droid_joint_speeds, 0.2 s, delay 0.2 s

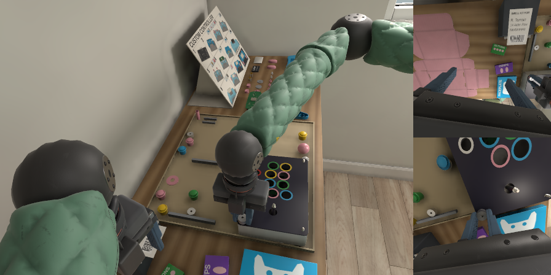R joints 92 17 -94 101 -89 86 161, 698 130 870, 0 0 -100, -98 -22 0, 21. L joints 106 62 -94 105 100 -98 43, 742 394 1044, 0 0 -100, 0 -100 0, 110. Torso joints 558. Base. Camera 514 461 1447, 46 -61 -65, -84 -52 -11

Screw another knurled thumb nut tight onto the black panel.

[-0.02, 0.02, 0.02, 0.02, -0.03, -0.02, -1.24, 0.68, 0.00, 0.00, 0.00, 0.00, 0.00, 0.00, 0.00, 0.00, 0.000, 0.000, 0.000, 0.00]
